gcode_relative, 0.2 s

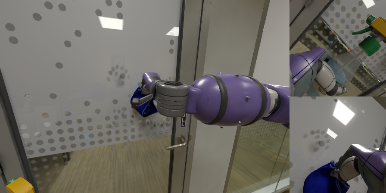R 589 -108 582, 86 1 -52, 52 0 86, 0, tips 23 38 124, 22 55 127, 5 46 125, -12 47 122. L 415 235 202, 34 -93 -14, -94 -34 0, 61, tips 15 -11 124, 20 -88 127, 4 -86 125, -13 -88 121. Base. Head -12 12. Camera 167 -19 644, 96 -20 -21, -21 -98 0

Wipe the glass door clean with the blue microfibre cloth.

T1 G91 G1 X12.7 Y-2.4 Z23.2 A-0.3 B-3.7 C1.1 S0.0
T2 G91 G1 X0.0 Y0.0 Z0.0 A0.0 B0.0 C0.0 S45.7
